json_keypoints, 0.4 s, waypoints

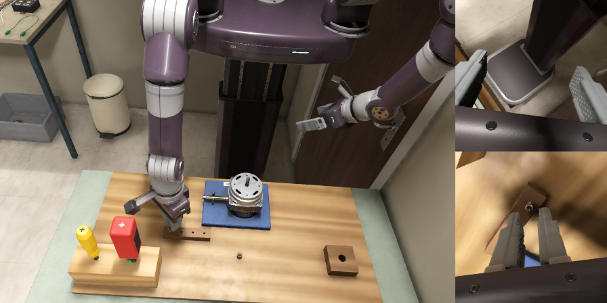R 448 -220 69, 1 1 -100, -71 -70 -1, 20. L 162 153 199, -50 -50 -71, -71 70 1, 94. Base. Camera 867 -122 800, -68 4 -73, -2 100 7
{"right": {"points": [446.8, -221.2, 188.9, 462.2, -206.3, 69.1, 433.8, -234.1, 68.6]}, "left": {"points": [221.5, 212.5, 284.3, 121.0, 192.6, 199.8, 202.2, 112.5, 199.0]}, "base": [0.0, 0.0, 0.000]}

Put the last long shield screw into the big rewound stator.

{"right": {"points": [446.5, -221.4, 171.9, 462.2, -206.5, 52.2, 433.7, -234.3, 51.6]}, "left": {"points": [221.7, 212.7, 284.3, 121.2, 192.6, 199.8, 202.4, 112.7, 199.0]}, "base": [0.1, 0.1, 0.000]}
